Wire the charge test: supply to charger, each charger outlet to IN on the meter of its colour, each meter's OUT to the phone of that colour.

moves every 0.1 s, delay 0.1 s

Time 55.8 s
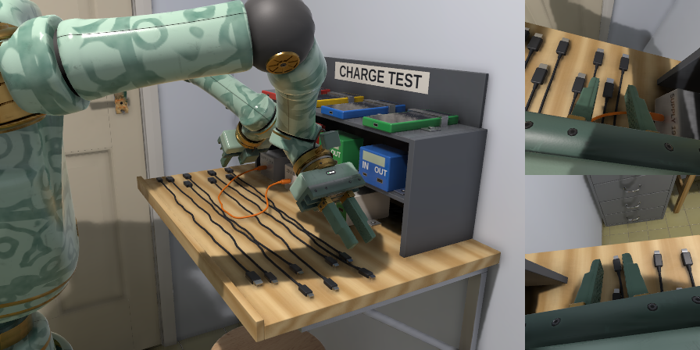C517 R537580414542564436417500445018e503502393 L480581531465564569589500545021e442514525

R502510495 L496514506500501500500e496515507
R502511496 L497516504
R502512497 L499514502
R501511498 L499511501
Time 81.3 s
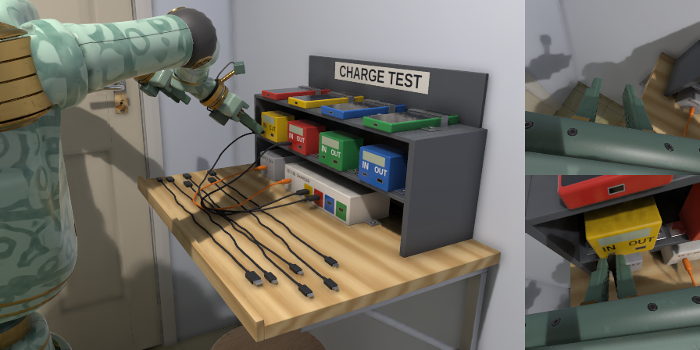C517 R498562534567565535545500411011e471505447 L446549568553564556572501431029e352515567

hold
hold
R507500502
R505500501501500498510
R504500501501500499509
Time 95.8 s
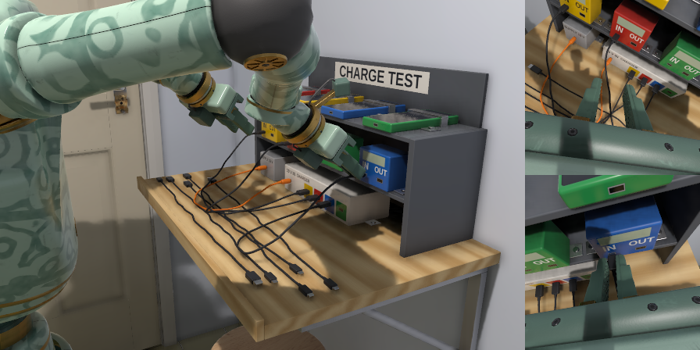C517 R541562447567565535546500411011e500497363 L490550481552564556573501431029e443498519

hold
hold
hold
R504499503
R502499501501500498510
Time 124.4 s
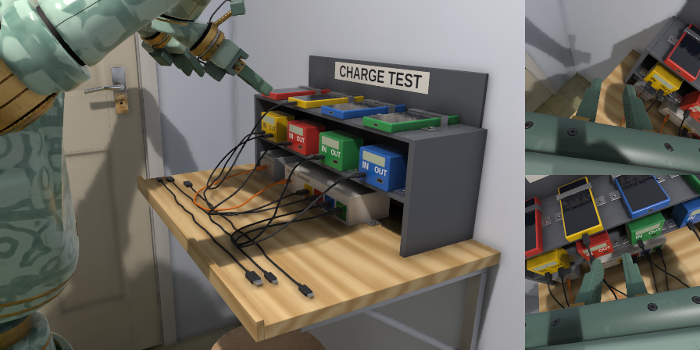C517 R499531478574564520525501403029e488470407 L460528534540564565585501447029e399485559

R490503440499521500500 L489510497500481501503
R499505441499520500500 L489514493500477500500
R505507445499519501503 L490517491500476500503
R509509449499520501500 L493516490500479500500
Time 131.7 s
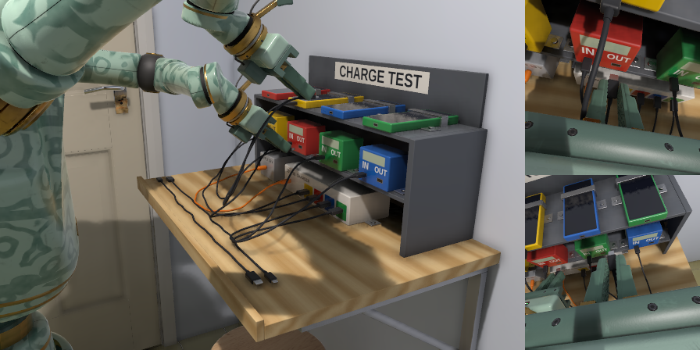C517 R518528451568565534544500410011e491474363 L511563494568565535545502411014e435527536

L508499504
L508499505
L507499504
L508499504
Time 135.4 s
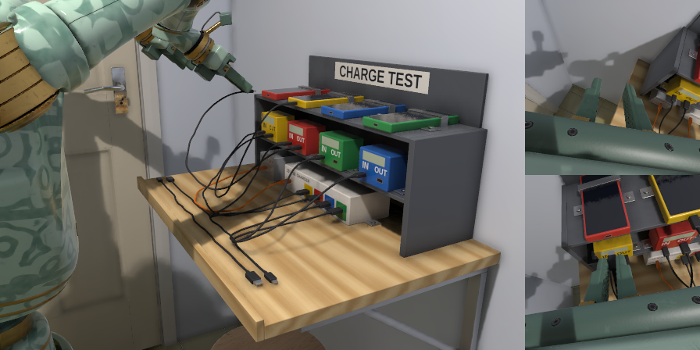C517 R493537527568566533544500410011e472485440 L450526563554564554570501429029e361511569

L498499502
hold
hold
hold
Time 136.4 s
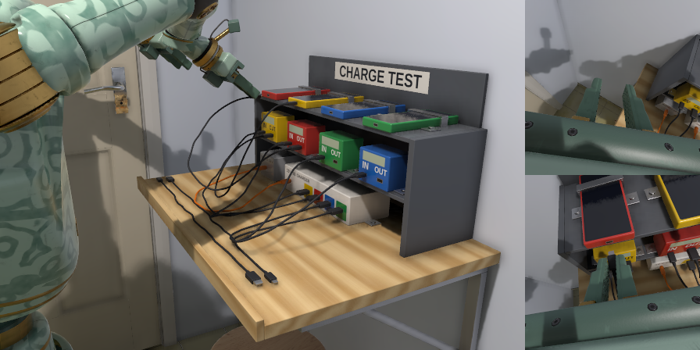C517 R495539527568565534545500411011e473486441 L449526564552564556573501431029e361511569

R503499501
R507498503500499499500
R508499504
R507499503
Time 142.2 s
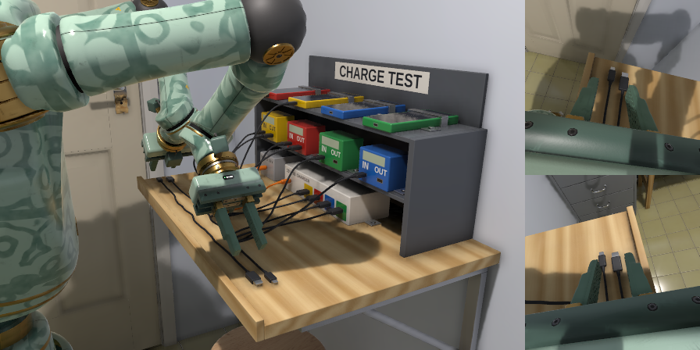C517 R494582411534564431411500455022e502501400 L439579520466564569589500545037e436495531

R501518495
R501517497
R500513498
R500507499
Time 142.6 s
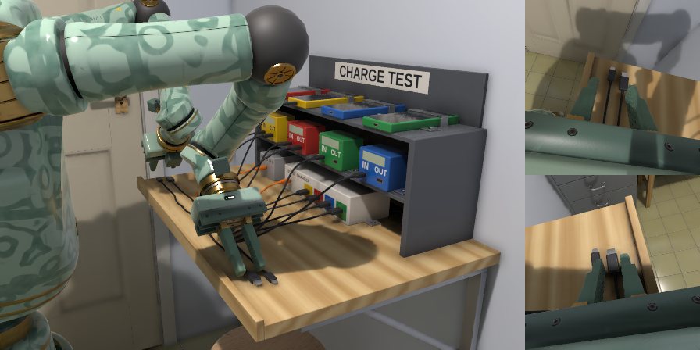C517 R494590409534564431411499455022e502506400 L439579520466564569589500545037e436495531

R500502500
R500502500501499500478
hold
hold
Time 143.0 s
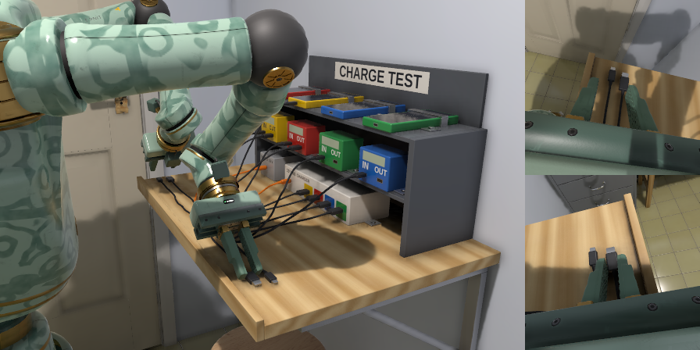C517 R494590409535564431411499455014e502507401 L439579520466564569589500545037e436495531

hold
R502499499
R503493495
R505489487
R508492480
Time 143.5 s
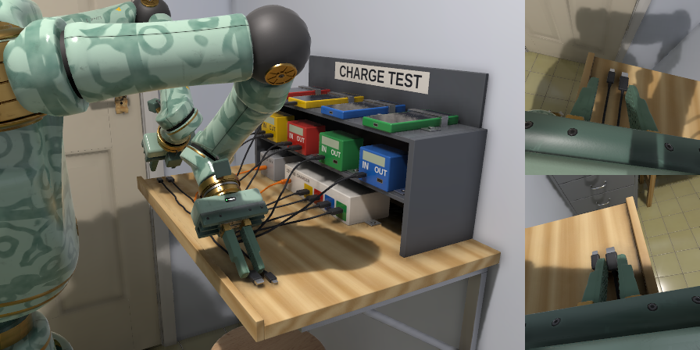C517 R495587407535565432411500454014e503504397 L439579520466564569589500545037e436495531

R507497482
R503499491
hold
hold
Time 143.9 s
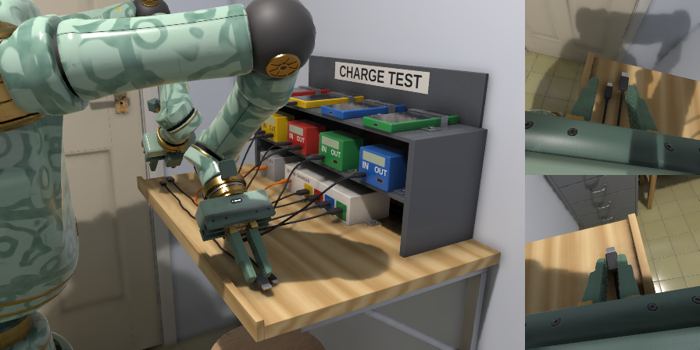C517 R497587402535565432411500454014e503502392 L439579520466564569589500545037e436495531

hold
R500500500 L499507501500500500489
L498515503500500500481
L497520504
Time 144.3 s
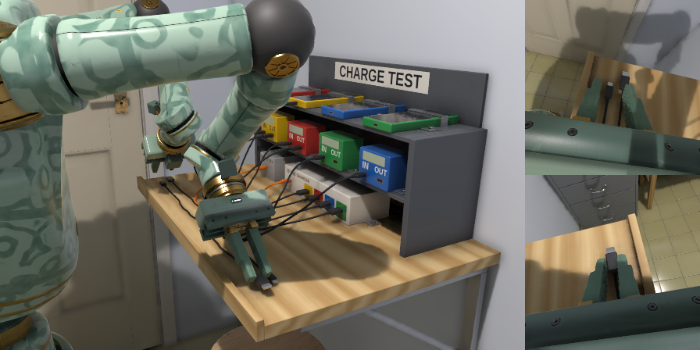C517 R497587402535565432411500454014e503503392 L439583521466564569589500545018e437498532

L498520503
L499516502
L499510500
L499505500
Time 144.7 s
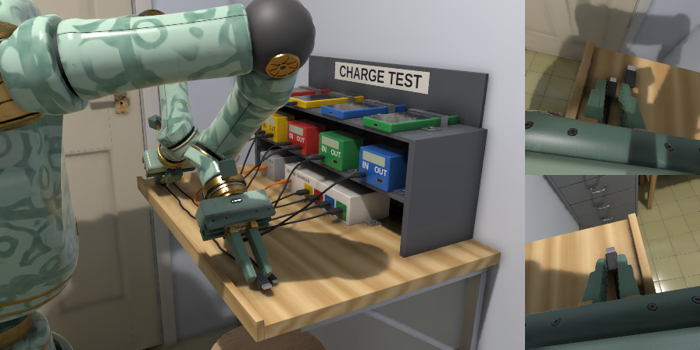C517 R497587402535565432411500454014e503502393 L438590522466564569589500545018e438504532

hold
hold
L500501500500500500481
hold
hold
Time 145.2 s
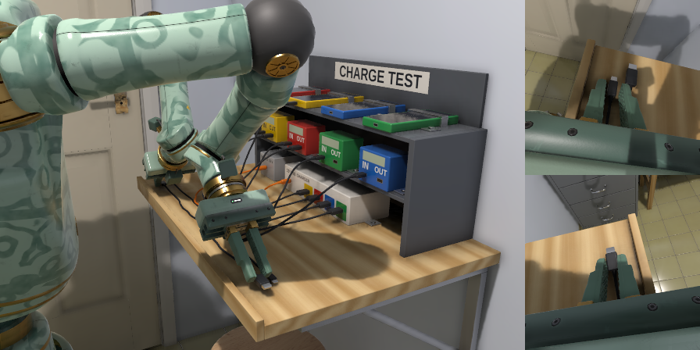C517 R497587402535565432411500454014e503503393 L438590522466564569589500545011e438504532

hold
hold
hold
R500488501500499500500 L500484499500502500500
R499475502500496500500 L500465497500505500500e494470501
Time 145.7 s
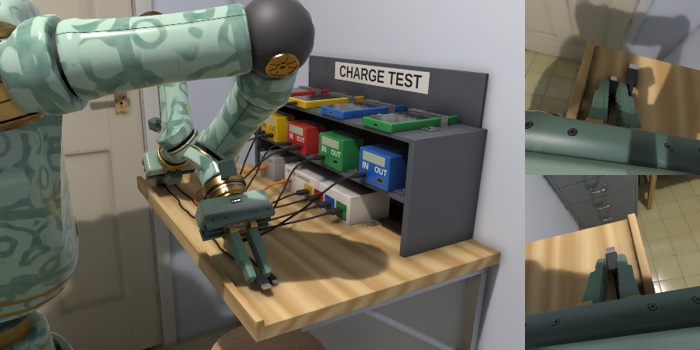C517 R498585402535565432411500454014e503501392 L438587522466564569590500544011e438501531

R497459503500491500500 L500450495500509500500e491460497
R496448505499487500500 L500443493501513501500
R497445507499481500500 L502442491501519501500
R501448510499476500500 L504446489501523501500e483458492
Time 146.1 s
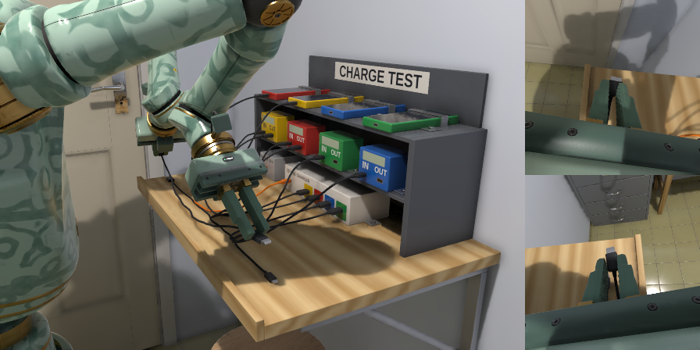C517 R497565404548565441423500436014e498483389 L439564519481564574597501525011e432482530

R513459516500474500500 L507457488501522500500e486471493
R526471522500473500500 L509469488501518500500e490479494
R533481523499473500500 L512478487501514500500e495487493
R533487522500473499500 L513483486501512500500
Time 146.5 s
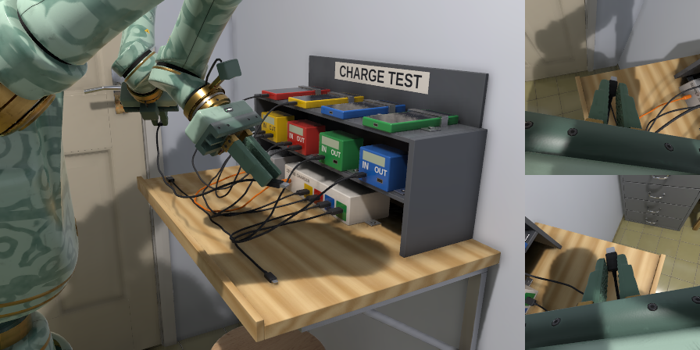C517 R506551413567565465454499411014e491469381 L443550513502564577600500497011e427472527

R531492521500473499500 L513487486500511500500
R527495519500474499500 L514489485500510500500
R518497513501481500500 L523488477500513500500
R510499507501489500500e498501486 L533486467500518500500
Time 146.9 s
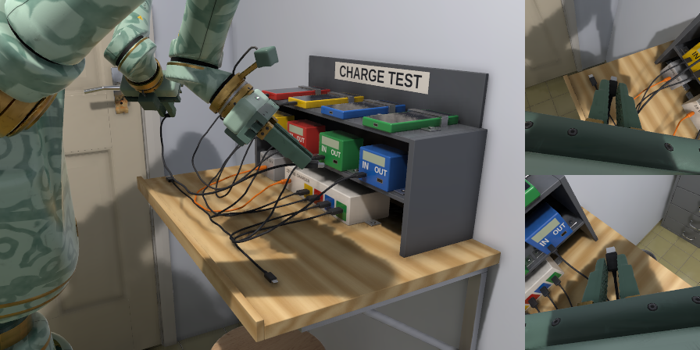C517 R517549421575565491488500401014e490469370 L451544506515564576598501479011e428470523

R504500502500495500500 L539485460500521500500e514509486
L542483457500523500500e516514488
L544483456500525500500
R500500499 L544483455499525499500e514516489
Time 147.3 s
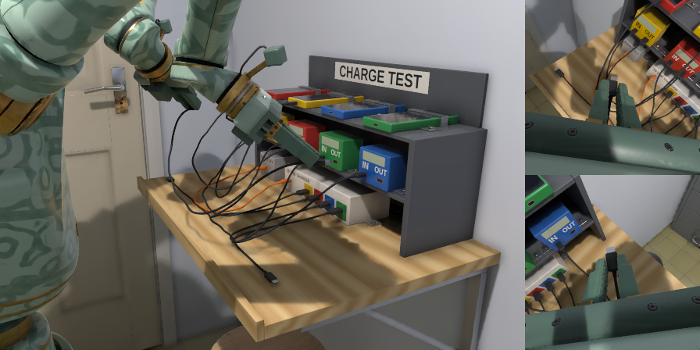C517 R518549421576565494492500400014e489469369 L469538487539564567586502448011e435475516

R502500496 L544481455499526499500
R504500494501498500500 L543481458500526499500
R507500502500491500500e502514478 L537485463500522499500e515527494
R509501512500482500500e505525470 L531490468500516499500e512522491
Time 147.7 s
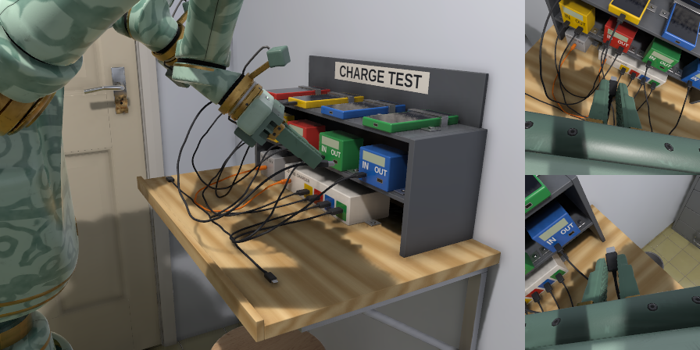C517 R520549421576565499498500400014e489472363 L487530469559565549562502422011e441485513

R509502515500477500500e504532462 L528494475500512499500
R508504513501474500500e499538456 L529497482499510499500
R505510510501475500500e497544458 L536503491499509499500
R507516509500478499500e497537467 L544510501500508499500
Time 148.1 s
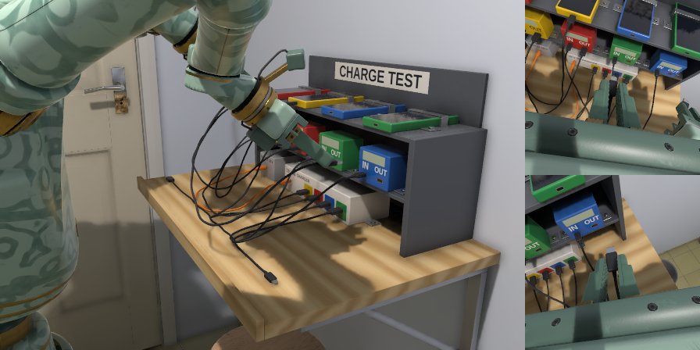C517 R524551427571565526533500406014e490487346 L501529461566565538549501413011e446498510

R522521514500486499500e505521495 L548518514500505499500
R535523520e514515515 L548523522
R533520519e515517517 L539521522
R524515513e510517512 L528516516e500512502
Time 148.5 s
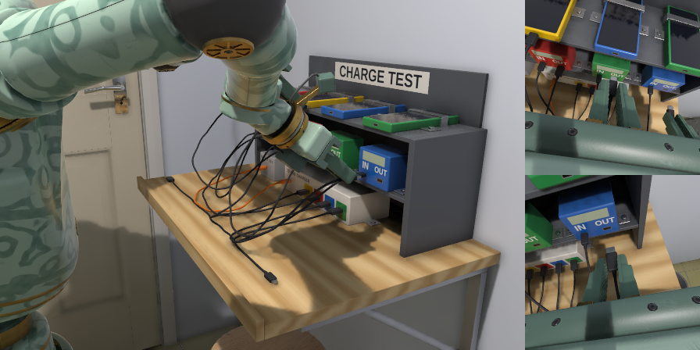C517 R536561434568565534545500410014e494496349 L520538468567565535545501411011e448514510

R512506506e505510506 L514507508e499503501
Le500501500
R499499501
L500500501
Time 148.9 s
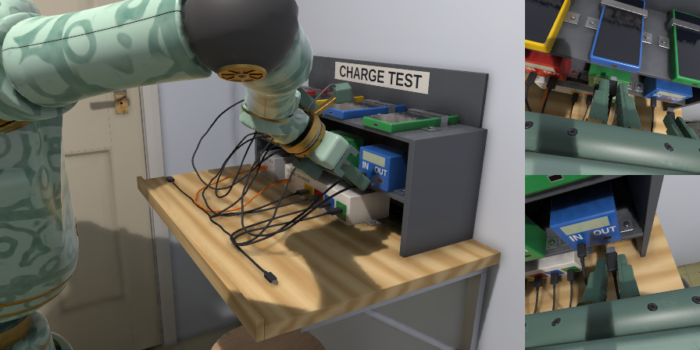C517 R539562435568564534545500410014e495499350 L524540470568564535545501411011e447515510

hold
hold
hold
L499500499
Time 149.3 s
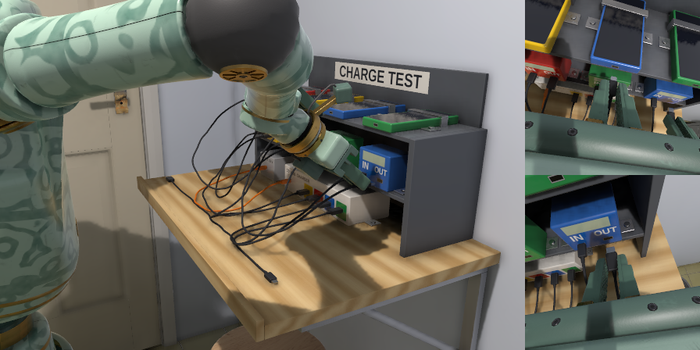C517 R539562435568565534545500410014e496498350 L524540470568565535545501411011e447515510

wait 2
L499499500
hold
R502499501 L502499502
R505499504500500501500 L506499505501500500500
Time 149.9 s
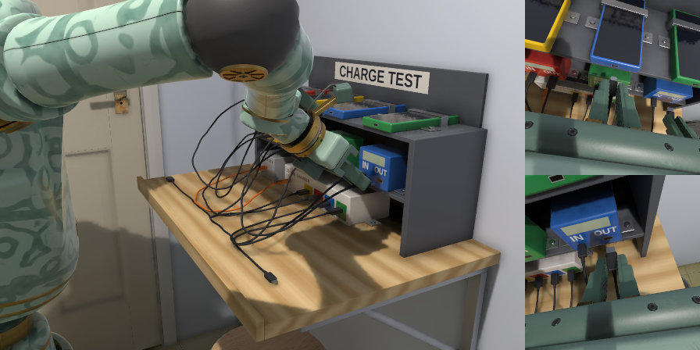C517 R540562435568565534545500410014e496498351 L524540470568565535545501411011e447515510

R507499506e502504503 L508499506e500499500
R507499505e502507502 L508499505e500500499
R507499503 L507499504
R508499503 L506499503
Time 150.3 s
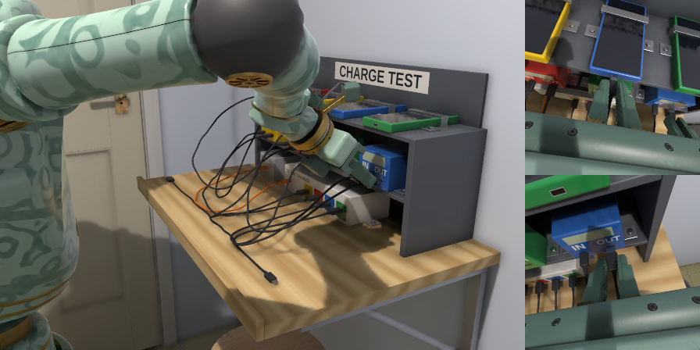C517 R543562437568565534545501410014e497500352 L528540472568565535545502411011e448515510

R510499505 L508499504
R512500506 L511500506
R512500506 L511500506
R511500505501499498500
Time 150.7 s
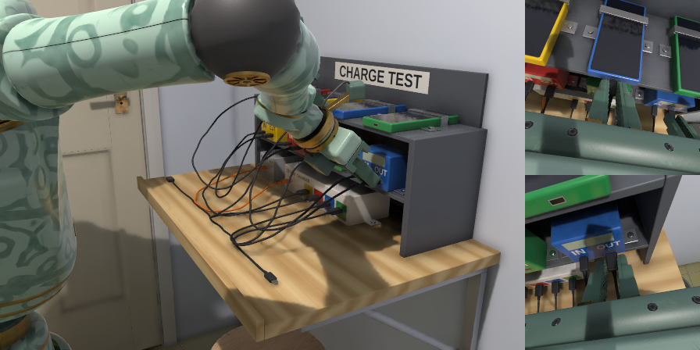C517 R545562438567566534544501410015e497500354 L529540472567566535545502411011e448515509

hold
hold
R505500503 L504500503
R503500502501500498510 L501500502501500498510
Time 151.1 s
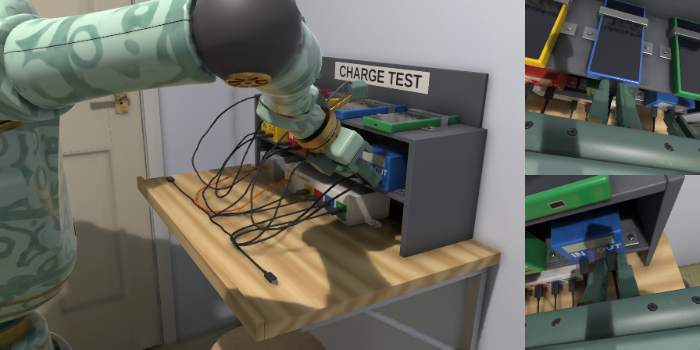C517 R545562438567566534545501411014e497500353 L529540472567565535545502411011e448515509

R503500502500500499509 L501500502501500498509
L501500502
hold
hold
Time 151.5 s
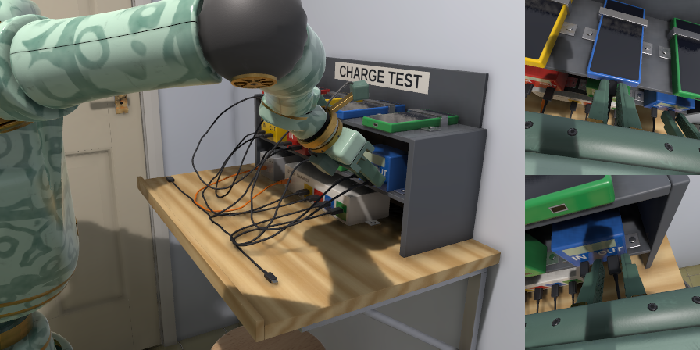C517 R546562439567566534545500411023e498500354 L529540473568564535545502411019e448515510

hold
R497497499 L497498499500500500500
R487488494 L487489494
R477477488501501499500 L475480490500499500500
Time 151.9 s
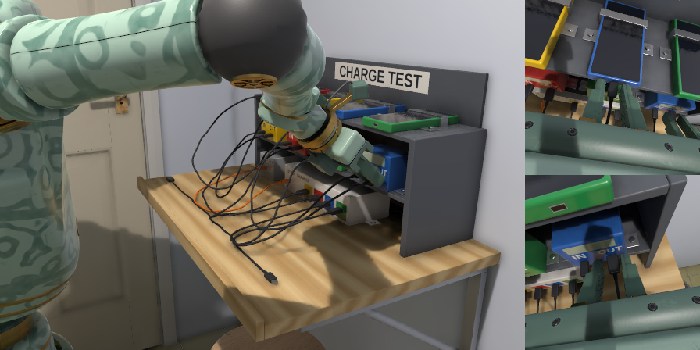C517 R544560438567566534545500411023e497500352 L528538472568564535545502411020e448514510

R467468482501506499500e488484483 L460480491500494500500e500495501
R461464478500511500504e488478487 L449484495500489500506e498478505
R461464473500515501500e487478489 L445491503500486500500e494457510
R464465469500518500504e487477491 L442496511500484500504e487437510
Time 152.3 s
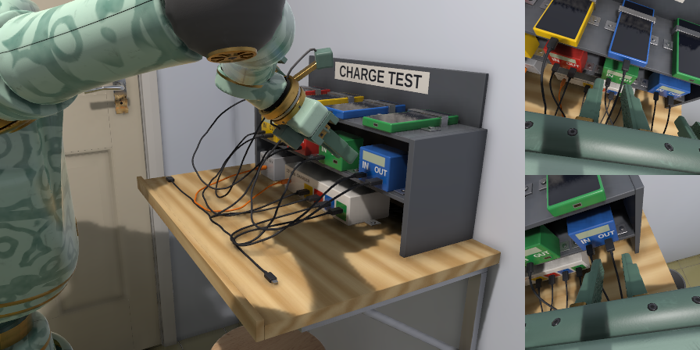C517 R528546428572565525532501405027e491492345 L508531470563564544556501417026e446504513

R475470472499520500500e495486498 L441501517500483501500e482432506
R484477477499522500500e497475513 L442502523500481502500e479438501
R486488479499525500500e499468523 L450504527500481502500e480452500
R483495479500527500504e502473527 L457505530500482501503e480465503
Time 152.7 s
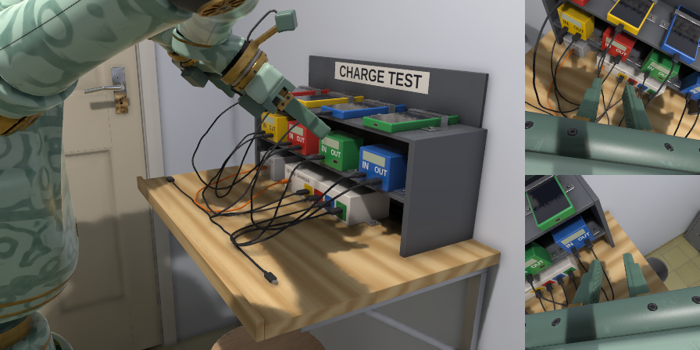C517 R520536417576565501501501400029e489482348 L484532479550564559575501434029e438479515

R478503478500528500500 L464505530500484501500e483474505
R476507479499526500500 L470506530500485501500e485481507
R479507489499519500500 L471508532500482501500e487485506
R483505500500512500500 L470511535500478501503e488487505
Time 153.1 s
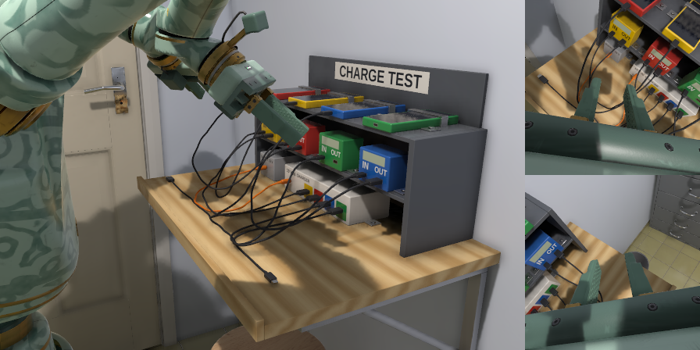C517 R510538410572565474466500406033e491475360 L470535493535564569589501454032e431470518

R487502509500506501500 L469513536500475500500e489488504
R490501515 L468514535500473500500e491491505
R493500513 L465514538500473501500e490494510
R494501509500502500503e501495516 L466513539500475501500e488496516
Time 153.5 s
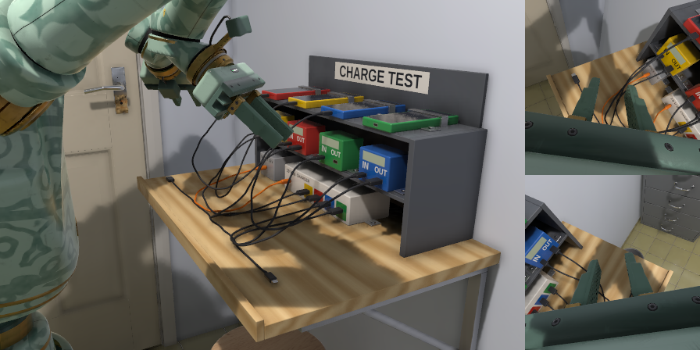C517 R506539415570565470461500408033e492474370 L456541509507564577600501490035e427466522

R492507502500511500500e501496524 L472511532500480500500e490500516
R490514496500521500500e503500531 L479510524500485500503e493502513
R490521494500525500500e507509531 L484513520500487500500e497506511
R490527494500526500500e510517528 L486518518500488500500e501511512
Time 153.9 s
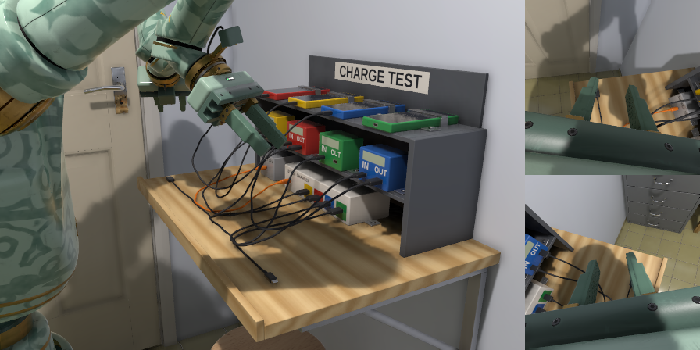C517 R502545414560565453438500421036e494474382 L446546521488564576599501516038e423467528

R492537495500525500500 L489530515500487500500e509520511
R494547496500522500500 L491543512500486500500e517530508
R498555497500517500500 L496552508500487500500e521541508
R500556498500513500500 L498555504499488499500e521545505
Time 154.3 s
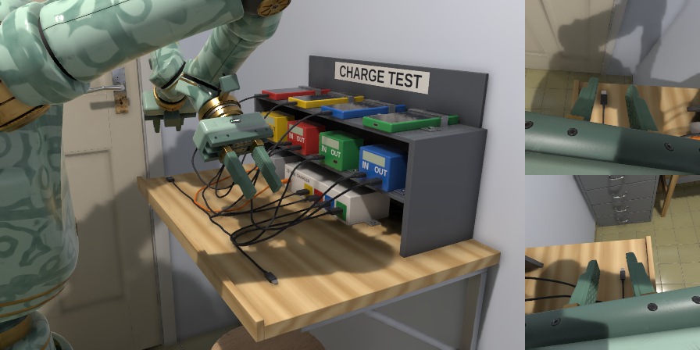C517 R500564412541564435416500446036e501491392 L443564526473563572594501535038e430480532

R501546498501509500500 L499546502499491499500
R500533498501506500500 L499533501499493499500
R499516499501503500500 L499517500
R499505500500501500500
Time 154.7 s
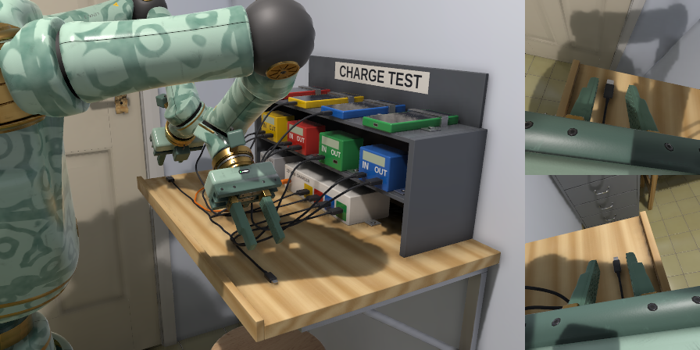C517 R500580412534564431410500456036e503504394 L442579527465564569589500545038e435492533

L499500500500500500500
hold
R500500500501500500491 L500501500500500500491
R501506498 L499507502
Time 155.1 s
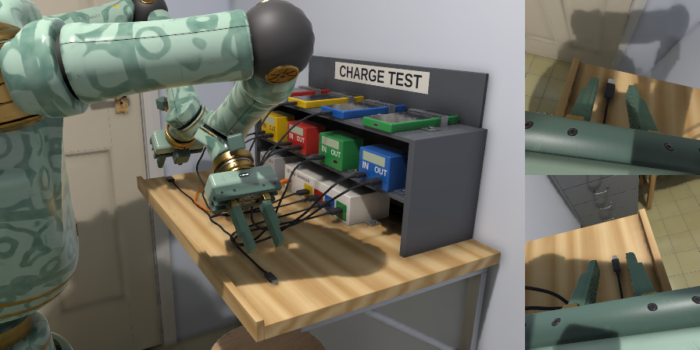C517 R500580412534564431410500456028e503504394 L442580527465564569589500545029e435493533

R503514495500499500490 L497514505500500500494
R503519494 L496518506e498520511
R502519495 L497519506e497526513
R501515497 L498516503e498520509
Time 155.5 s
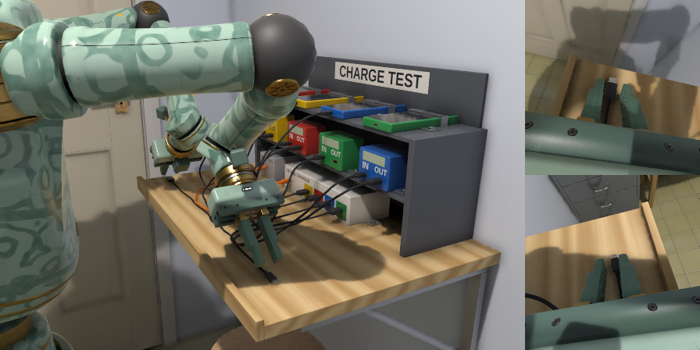C517 R501587410534564431411500455018e504510393 L441587529465564569589500545023e434501536

R500511498 L499511501
R500506499 L499505500
hold
hold
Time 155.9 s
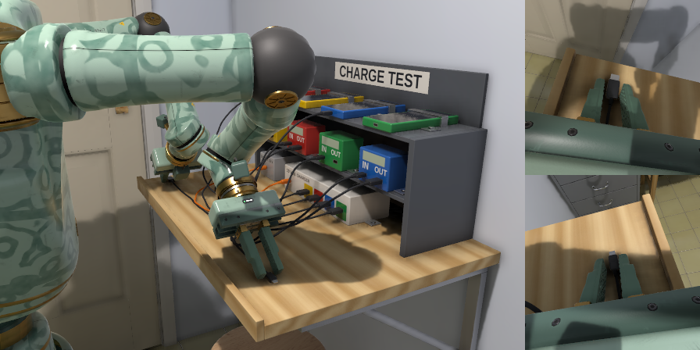C517 R502590409534564431411500455018e504512394 L441590530465564569589500545022e435504537

R499502500500500500481 L500500499500500500477
hold
hold
hold
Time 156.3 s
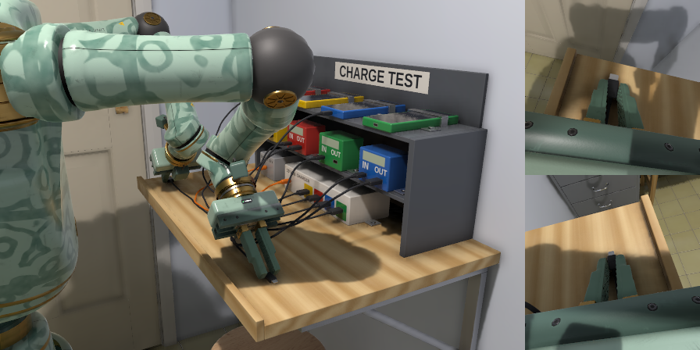C517 R501590409534563431410500456011e504512394 L441590530465564569589500545014e435504537

L500500500
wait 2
R500486501501498501500 L500484499500502500500
R499468502502495501500 L500466497500504500500
R496451502501492500500 L498450493500508500500
R492444501500488500500 L495444491501513501500
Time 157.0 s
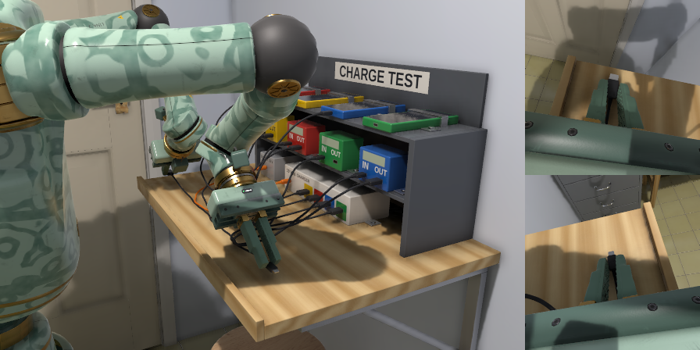C517 R501581410537565434413500451011e503501391 L441580529469564570591500541014e432492536

R487444502499482500500 L494444488501518501500e485455492
R487446503499476500500 L495447485501522501500e483460493
R499453505499475500500 L499458483501522501500
R515460508499475500500 L505468480501520501500
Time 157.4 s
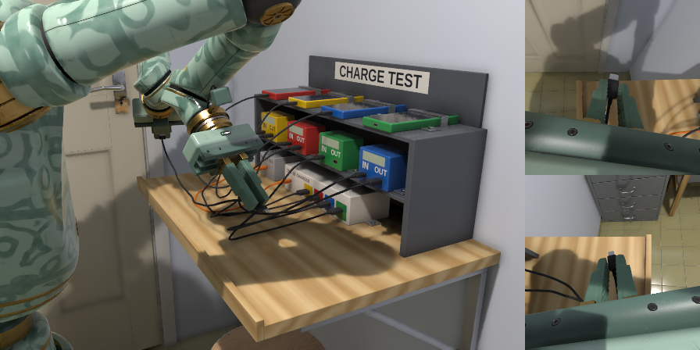C517 R497557411556565448432500427011e497480386 L439557523490564576599500513014e425474533

R531467509499474500500 L512478477501518500500
R539473508500474499500 L517487475500515500500
R535480505500479499500 L525494468500515500500e515505482
R527486503500484499500 L533498461500517500500e520509477
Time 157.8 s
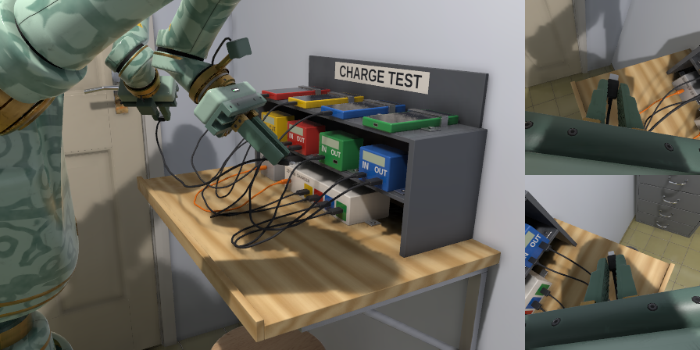C517 R510543415571565473464500407011e491472369 L445548512510563577599501487014e428471525

R520490501500487499500 L539501457500518500500e522512474
R514491500500489500500 L541501454499519500500e522518475
R511492499500490500500 L542501451499520500500e521521479
R511493499501491500500 L541500452499520499500e519523480
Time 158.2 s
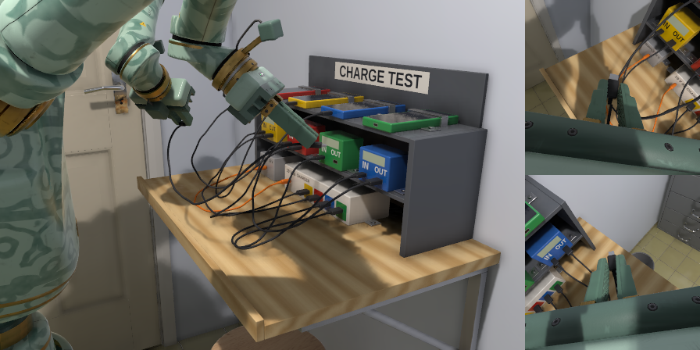C517 R518539415575565487483500401011e489474357 L463549493529564571592502460014e438478514

R511493499501491500500 L541500452499520499500e518527482
R510492498500490499500 L542501452500520499500e519533483
R509493496500490499500e494516473 L542501452500521499500e517540485
R508492494500490500500e494524469 L542500451499521499500e515546487
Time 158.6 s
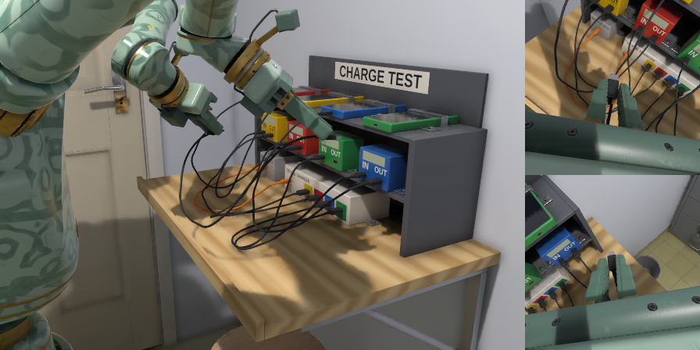C517 R523536415576565498498500400011e486479346 L481549472549564559576502435014e445491506

R508490494500487500500e491532465 L541500453499520499500e513550486
R507486494500483500500e484534461 L539501456500518499500e509551482
R502484489500478500500e476542457 L537504465500515499500
R498482486500476500500e472547458 L537507477500512499500
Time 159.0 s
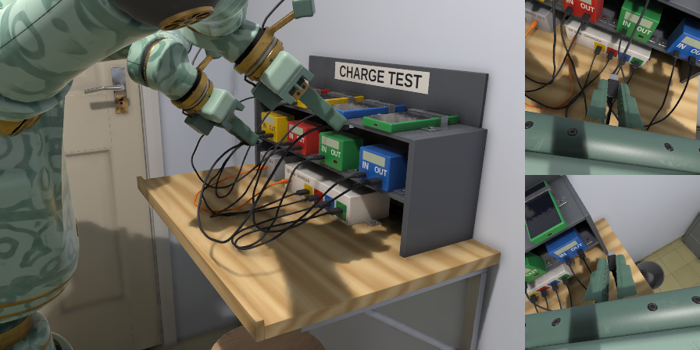C517 R526531412574565516520500402011e479495329 L498549452563565543555502417014e450512498

R500484490500481500500 L543513494500509499500
R506489498500487500500 L549519510499506499500
R513496514500493500500 L546523527
R516502526 L537523536500502499500
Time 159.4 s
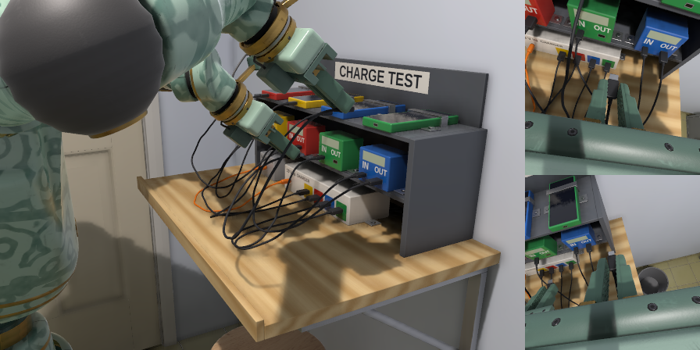C517 R528526409568565534544501410011e475502323 L517556451567565536546502411014e449523497

R511506530 L522518536
R504507528 L508512531
R500504517 L501505518
hold
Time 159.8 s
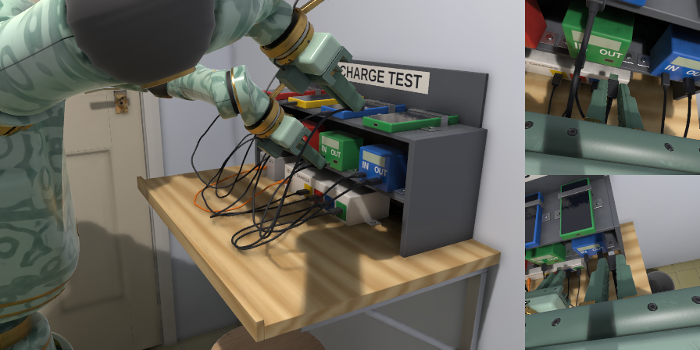C517 R532528421568565534545501411011e482496332 L525563465568565535545502411014e448525506

R499500499 L500500500
hold
hold
hold
